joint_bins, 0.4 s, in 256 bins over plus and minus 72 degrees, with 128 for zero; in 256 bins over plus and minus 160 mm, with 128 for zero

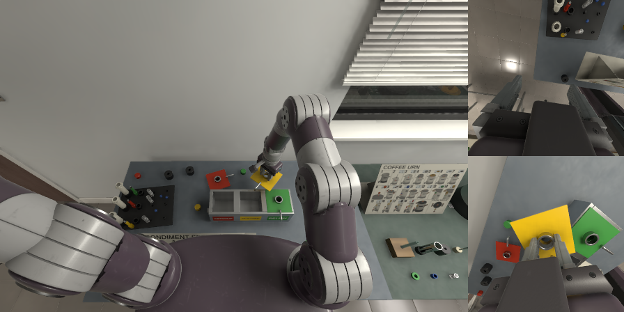R joints -6 54 13 95 0 17 52, 465 -143 951, 1 0 -100, -71 -70 -1, 33. L joints 72 9 42 93 0 37 -72, 174 529 1110, 0 0 -100, 0 -100 0, 94. Torso joints 875. Base. Head 0 55. Camera 15 2 1740, 57 0 -82, 0 -100 0

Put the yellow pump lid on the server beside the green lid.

119 121 135 141 126 115 111 77 128 128 128 128 128 128 128 255 128 128 128 128 128 128
